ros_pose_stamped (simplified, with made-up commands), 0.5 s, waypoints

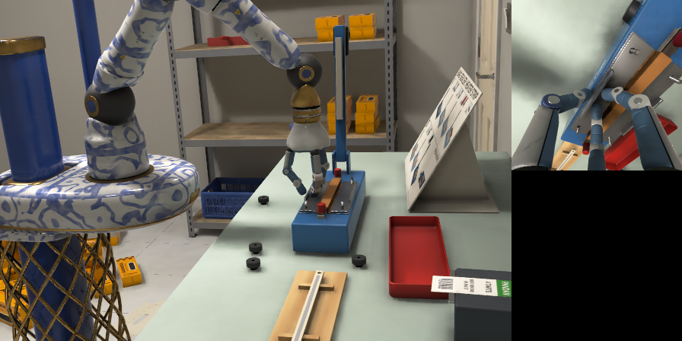R 513 -2 954, 0 0 -100, 100 1 0, 18, tips 0 -17 147, 15 8 146, -14 8 146. Base. Camera 763 -1236 1367, -28 92 -28, 96 27 -7
pose: {position: {x: 0.5132, y: -0.0020, z: 0.9544}, orientation: {x: 0.705, y: 0.709, z: 0.000, w: 0.002}}
gripper: {position: 0.0180}
thumb: {thumb_x: 0.0000, thumb_y: -0.0174, thumb_z: 0.1466}
index: {index_x: 0.0149, index_y: 0.0084, index_z: 0.1463}
middle: {middle_x: -0.0143, middle_y: 0.0083, middle_z: 0.1464}
base: {forward: 0.0000, left: 0.0000, turn_left: 0.000}

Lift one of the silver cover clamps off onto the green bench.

pose: {position: {x: 0.5128, y: -0.0021, z: 0.9519}, orientation: {x: 0.705, y: 0.709, z: -0.001, w: 0.001}}
gripper: {position: 0.0049}
thumb: {thumb_x: 0.0000, thumb_y: -0.0131, thumb_z: 0.1458}
index: {index_x: 0.0087, index_y: 0.0051, index_z: 0.1463}
middle: {middle_x: -0.0081, middle_y: 0.0051, middle_z: 0.1463}
base: {forward: 0.0001, left: 0.0006, turn_left: 0.000}
